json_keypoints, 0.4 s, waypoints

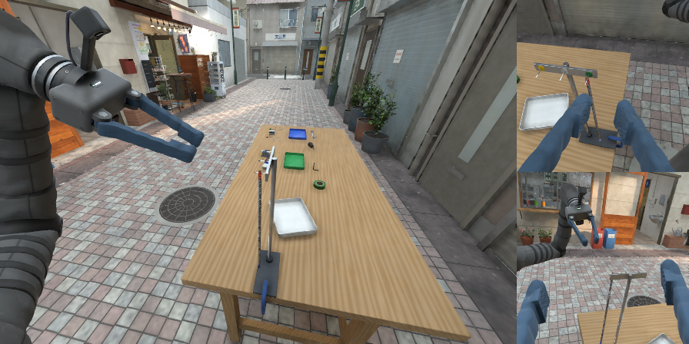R 285 -223 551, 31 95 -7, 92 -28 29, 124. L 375 179 472, 20 -82 -54, -97 -11 -19, 27. Camera 108 15 599, 84 14 -53, 17 -99 0
{"right": {"points": [247.3, -336.6, 559.4, 218.6, -202.8, 530.1, 350.6, -243.0, 571.6]}, "left": {"points": [351.0, 277.5, 536.3, 352.1, 176.6, 467.2, 398.2, 181.9, 476.4]}}

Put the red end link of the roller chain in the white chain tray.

{"right": {"points": [247.4, -336.9, 559.2, 218.7, -203.1, 530.1, 350.6, -243.2, 571.5]}, "left": {"points": [433.0, 194.9, 503.0, 408.9, 117.6, 411.3, 456.2, 117.2, 411.5]}}
